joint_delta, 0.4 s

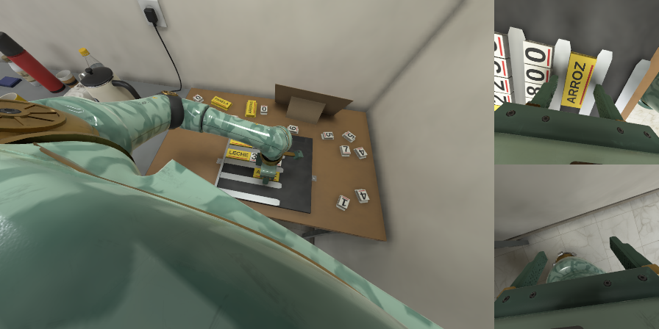R joints -27 5 -10 70 134 58 94, 55 -313 562, -3 -39 -92, -96 -23 13, 110. L joints 54 31 -85 106 83 -100 -144, 358 105 839, 0 -1 -100, -94 -34 0, 63. Torso joints 398. Base. Head 32 63. Camera 100 33 1415, 39 24 -89, 53 -85 0

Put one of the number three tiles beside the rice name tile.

L480612500619484505633500 B500500500
